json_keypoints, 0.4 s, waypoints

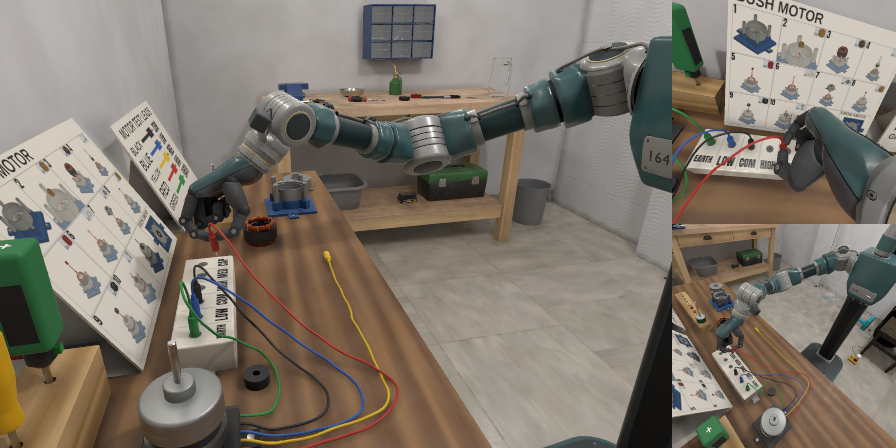R 752 -205 930, 16 36 -92, 93 -38 1, 1, tips 18 36 106, 19 58 108, 7 45 62, -10 43 56, -22 42 51. Base. Camera 773 449 1222, -29 -88 -38, -95 32 -1
{"arm": {"points": [732.6, -248.5, 1040.7, 742.2, -201.2, 930.3, 761.4, -209.0, 930.6], "thumb": [17.8, 35.6, 106.2], "index": [18.6, 57.6, 108.1], "middle": [6.8, 45.0, 62.4], "ring": [-10.0, 42.6, 55.8], "little": [-21.7, 41.6, 50.9]}, "base": [0.0, 0.0, 0.000]}

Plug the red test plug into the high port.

{"arm": {"points": [749.9, -257.2, 1003.2, 771.1, -186.0, 908.4, 789.3, -194.3, 908.4], "thumb": [19.8, 53.6, 94.9], "index": [22.3, 40.2, 95.9], "middle": [6.8, 44.8, 62.5], "ring": [-10.0, 42.5, 55.8], "little": [-21.3, 41.7, 51.3]}, "base": [0.0, 0.0, 0.001]}
